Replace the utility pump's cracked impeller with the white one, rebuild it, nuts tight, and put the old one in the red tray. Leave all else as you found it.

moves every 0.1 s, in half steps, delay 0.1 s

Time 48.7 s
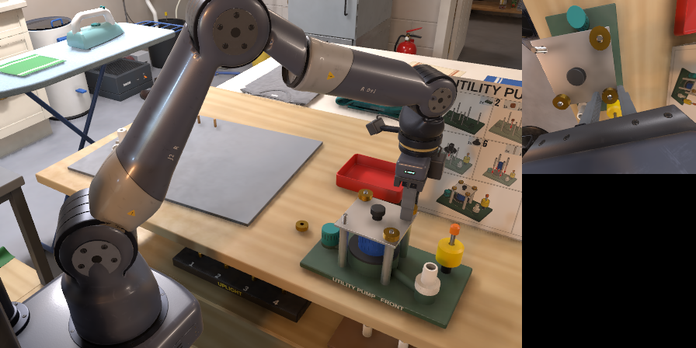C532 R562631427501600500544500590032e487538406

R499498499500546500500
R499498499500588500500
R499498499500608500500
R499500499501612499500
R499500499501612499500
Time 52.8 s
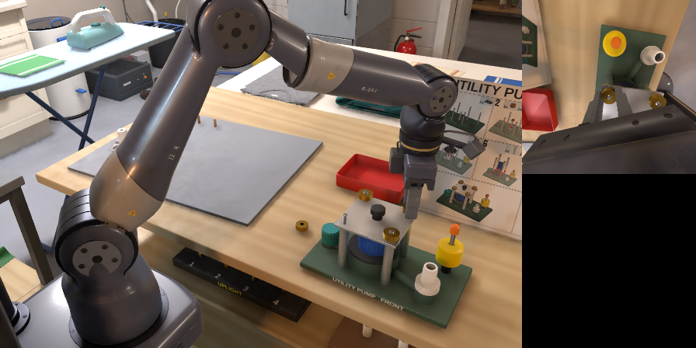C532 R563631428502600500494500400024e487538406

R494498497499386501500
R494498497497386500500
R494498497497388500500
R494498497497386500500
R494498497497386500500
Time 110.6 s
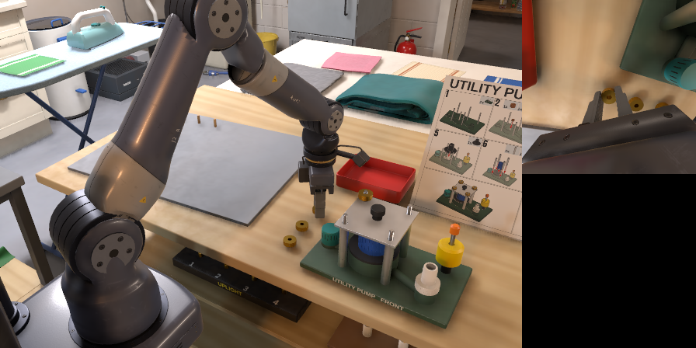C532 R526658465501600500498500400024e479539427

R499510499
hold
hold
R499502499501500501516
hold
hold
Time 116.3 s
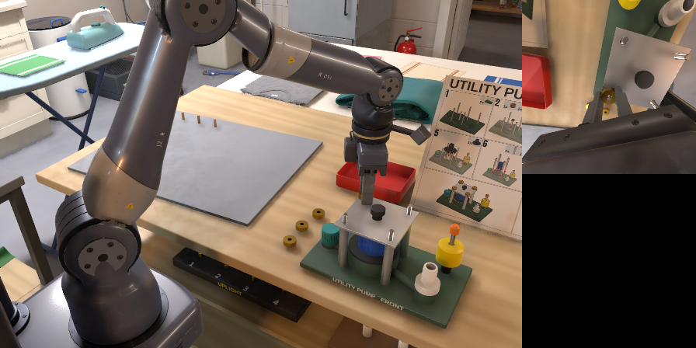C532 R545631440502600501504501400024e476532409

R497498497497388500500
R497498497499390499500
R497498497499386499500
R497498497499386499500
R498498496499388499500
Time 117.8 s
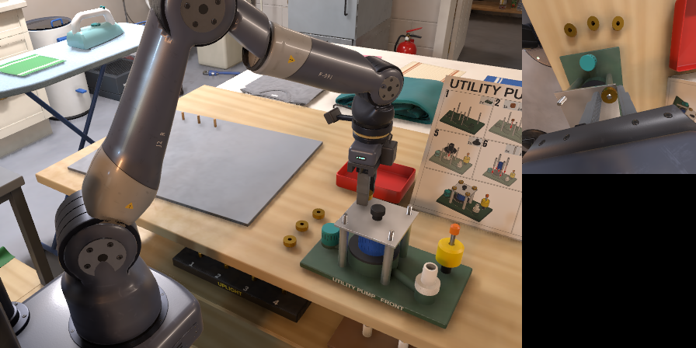C532 R545631439501600500544500590032e476532409

R500500500501546499500
R499498499500588500500
R497498500500608500500
R500498500500610500500
R500500500501612501500
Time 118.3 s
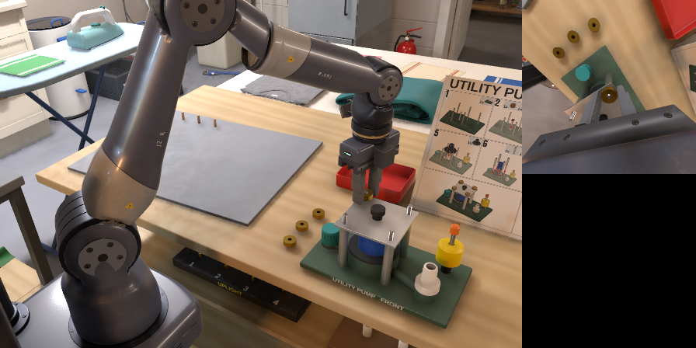C532 R545631440502600500584499554032e476532410

R499500499503610500500
R499500499501614499500
R499498499500612500500
R499498499500610500500
R499498499500612500500
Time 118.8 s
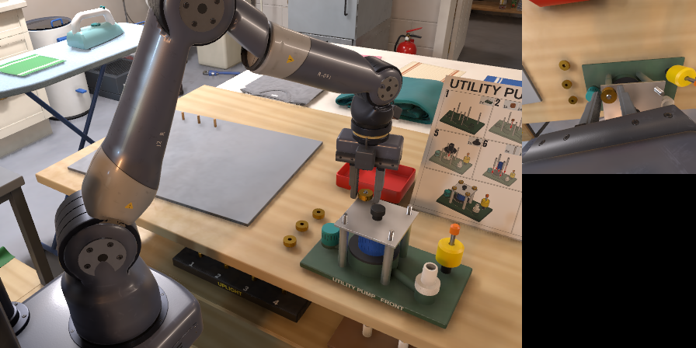C532 R545631440502600500589499454032e476532409

R500500500501610501500
R500500500503612500500
R499500499501612499500
R499498499500612500500
R500498500500612500500
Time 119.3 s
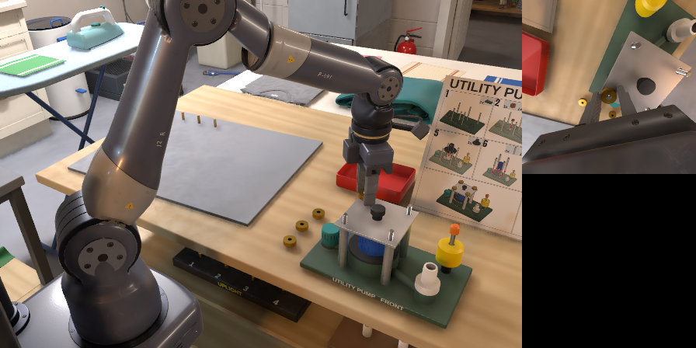C532 R545631440502600500504500400032e476532409

R500500500501612499500
R499500499503610500500
R499498499503612500500
R499498499500610500500
R499498499500612500500
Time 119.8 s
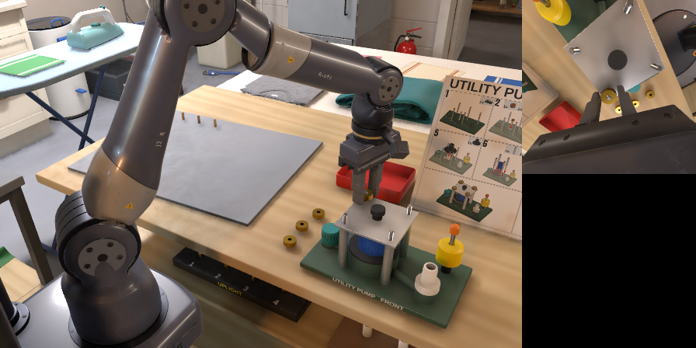C532 R545631440501600500416501446032e476532409

R500500500500612500500
R500500500501606499500
R499500499501590499500
R499498499500572500468
R499498499500540500500
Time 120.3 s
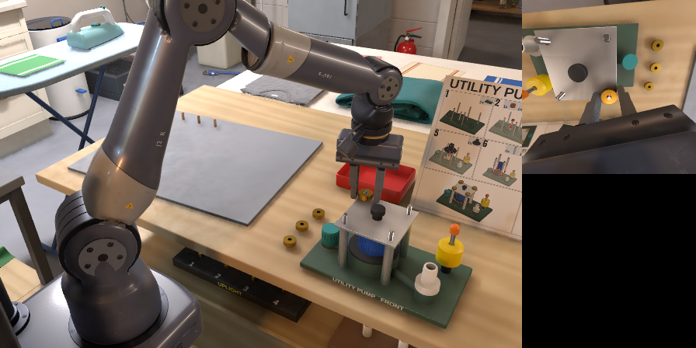C532 R545631440502600500409502540032e476532409

hold
hold
R500500500500500500500
hold
hold
R499498499500452500500
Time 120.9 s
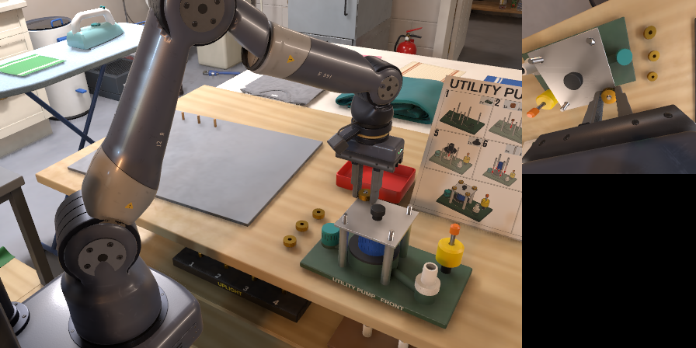C532 R545631440502600500417501556024e476532410

R499498499500404500500
R499498499500388500500
R499498499500386500500
R499498499500386500500
R499498499497386500500
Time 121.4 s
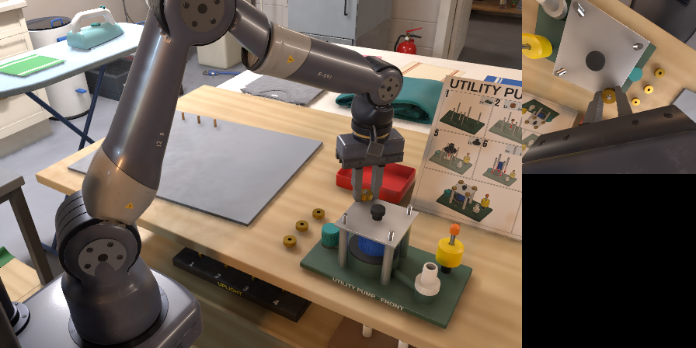C532 R545631440501600501404502472024e476532409

R499498499499384499500
R499498499499384499500
R499498499500386500500
R499498499499384499500
R499498499499386499500
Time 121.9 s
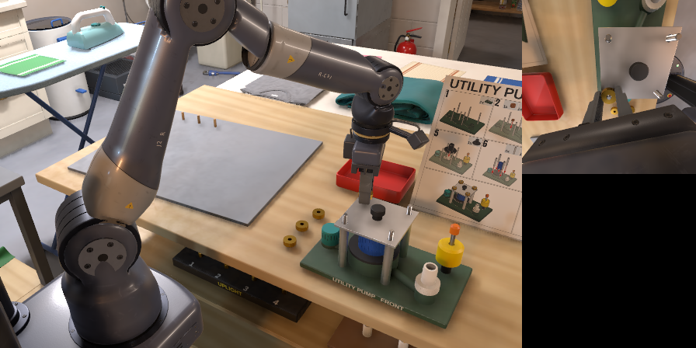C532 R545631440501600501479501402024e476532409

R499498499497386500500
R499498499497386500500
R499498499497386500500
R499498499497386500500
R499498499499386499500
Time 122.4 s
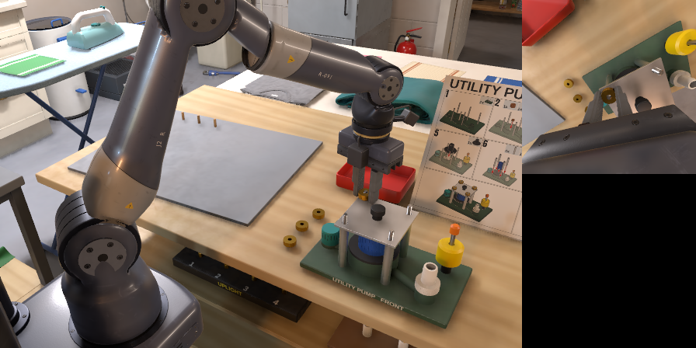C532 R545631440501600501576500435024e476532409

R499498499499386499500
R499498499499384499500
R500498497499386499500
R500498497499388499500
R500498497499384499500
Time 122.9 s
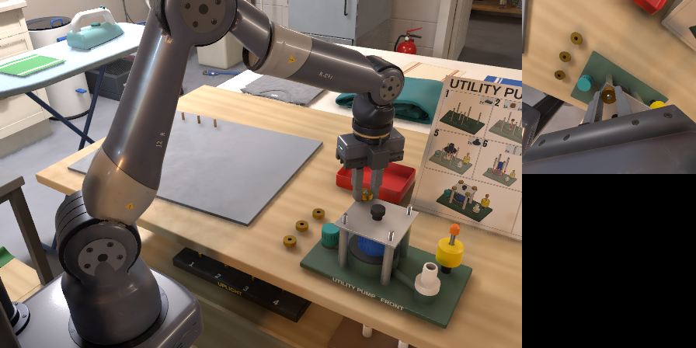C532 R545631440500600501593499535024e476532409

R500498497499386499500
R500498497500388497500
R500498497500388497500
R500498497500406497500
R499498499500428497510
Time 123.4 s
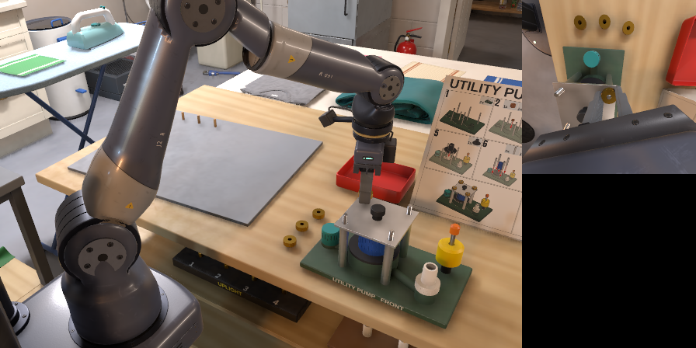C532 R545630440500600500516500599024e476532409

R499498499500460497508
hold
R500500500500498500500
R500500500500508500500
R500500500500550500500
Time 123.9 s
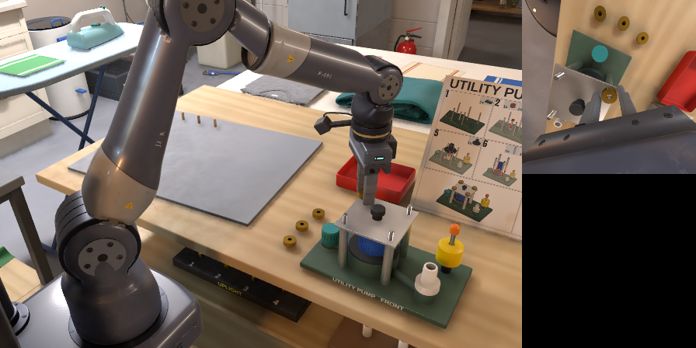C532 R545631440501600500491500600032e476532409

R499498499500594500500
R499498499501616499500
R499498499501620499500
R499500499501620501500
R500500500501618501500
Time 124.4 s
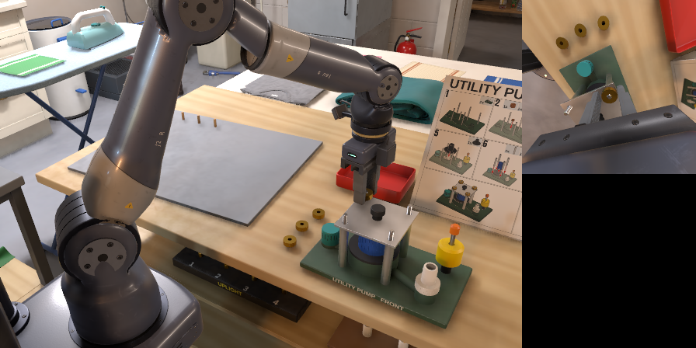C532 R544630440502600500574499567032e476532409

R500500500500618500500
R500498500500620500500
R499498499500622500500
R499500499501622499500
R499500499501620499500
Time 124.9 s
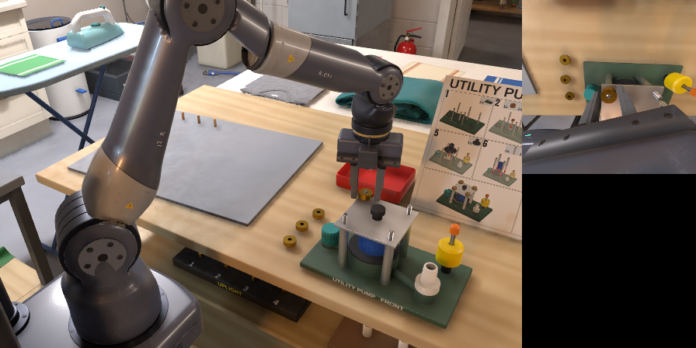C532 R545630440501600500593499463032e476532410

R499498499501618501500
R500498500501620501500
R500500500500618500500
R499500499501618499500
R499498499501618499500
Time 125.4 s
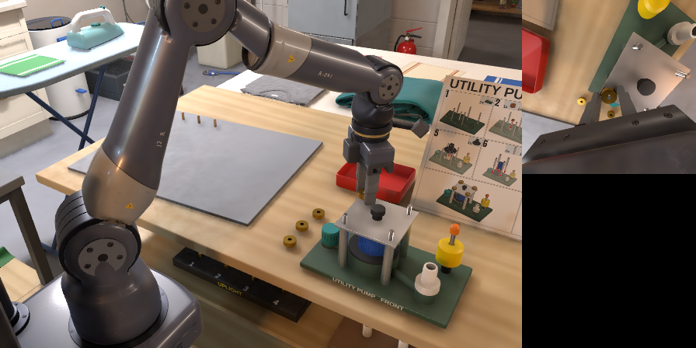C532 R545631440501600500507500400032e476532410

R499498499501620501500
R500500500501620501500
R500500500501618499500
R499498499501620499500
R499498499500620500500
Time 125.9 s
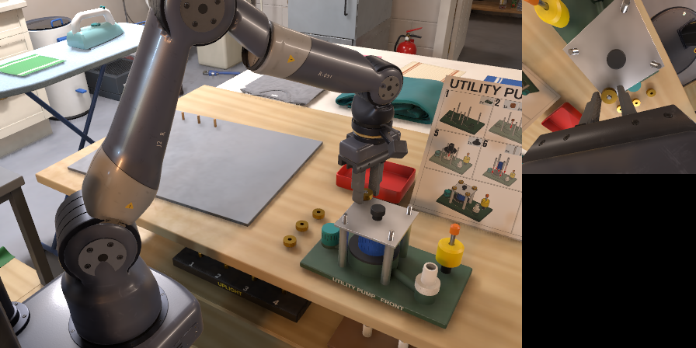C532 R545631440502600500413501450032e476532409

R499498499500620500500
R500500500501620499500
R499500499501616499500
R499498499501596501500
R499498499501576501468
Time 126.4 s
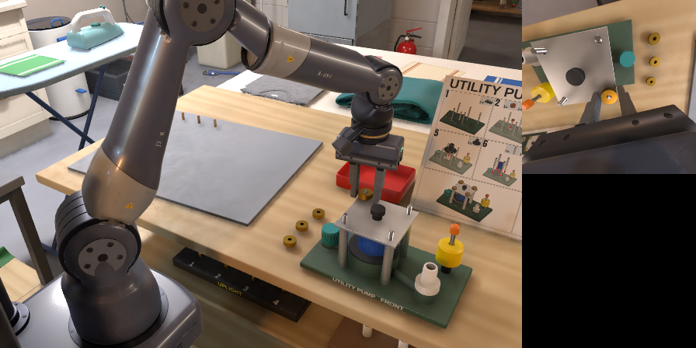C532 R545631440502600500416501554032e476532409

R500500500500542500500
hold
hold
hold
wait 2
R499500499500450500500
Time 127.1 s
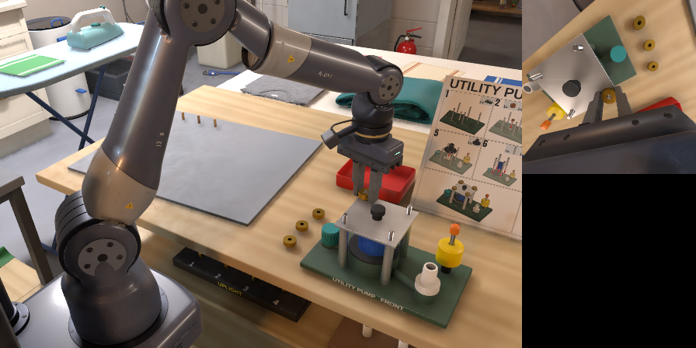C532 R545630440501600500432501574024e476532409

R499498499500400500500
R499498499499384499500
R499498499499382499500
R499498499499382499500
R499498499499380499500
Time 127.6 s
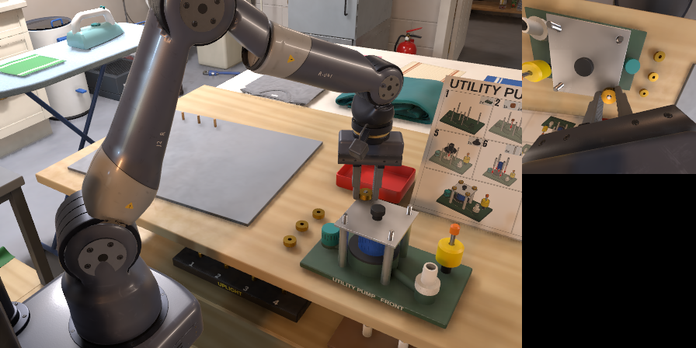C532 R545630440501600500400501502024e476532409

R499498499499382499500
R499498499499380499500
R499498499499380499500
R499498499499380499500
R499498499499380499500
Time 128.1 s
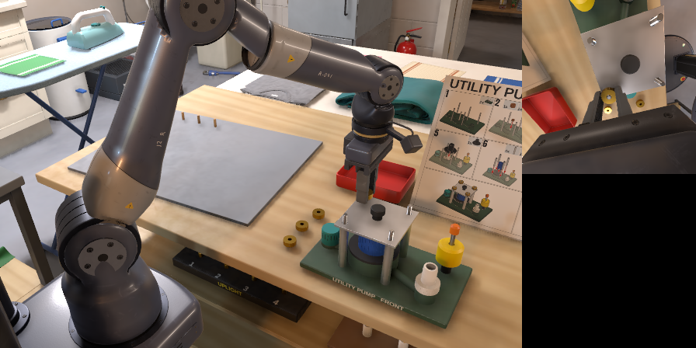C532 R545630440501600500455501411024e476532409

R499498499499380499500
R499498499499380499500
R499498499499382499500
R499498499497380500500
R499498499499380499500
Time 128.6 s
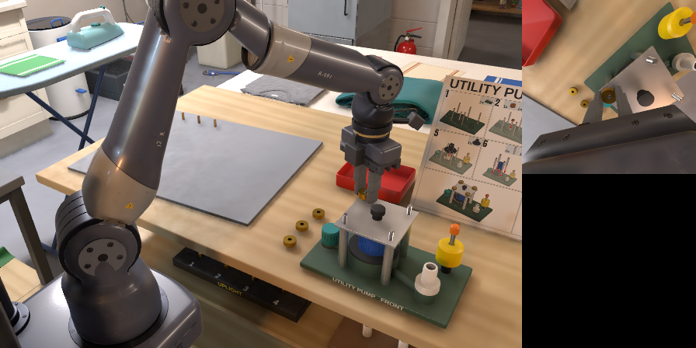C532 R545630440501600501560500420024e476532409

R499498499499380499500
R499498499499382499500
R499498499499380499500
R500498497499382499500
R500498497499382499500
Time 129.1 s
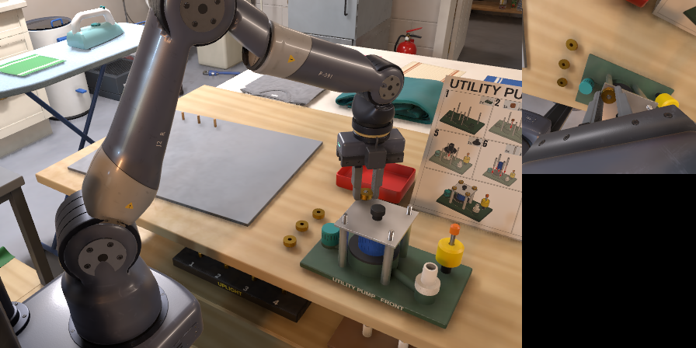C532 R545630440501600501598499520024e476532409

R500498497499380499500
R500498497500380497500
R499498499500384497500
R499498499499402499500
R499498499499426499510
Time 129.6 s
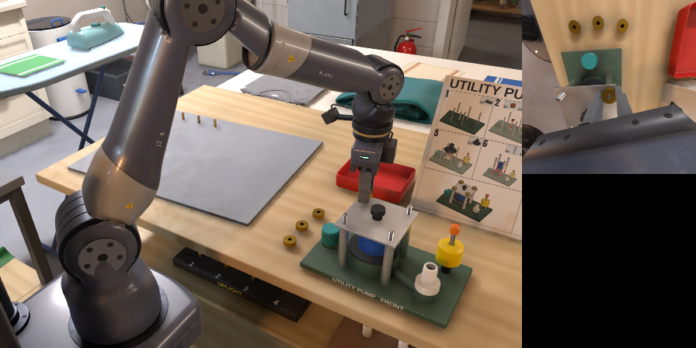C532 R545630440501600500525500597024e476532409

R499498499500458497508
hold
hold
R500500500500508500500
R500500500500550500500
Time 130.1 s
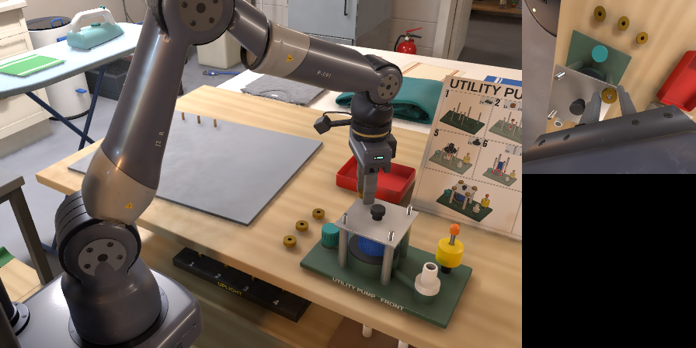C532 R544630440502600500491500600032e476532409

R499500499500594500500
R499498499501614501500
R499498499501620501500
R501500499500622500500
R500500500500618500500
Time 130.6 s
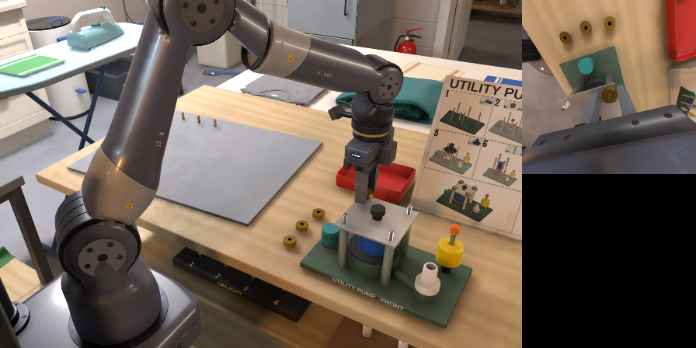C532 R544630440501600500566499575032e476532409

R500498500501618499500
R499498499501618499500
R499500499500620500500
R499500499501618501500
R499498499501618501500
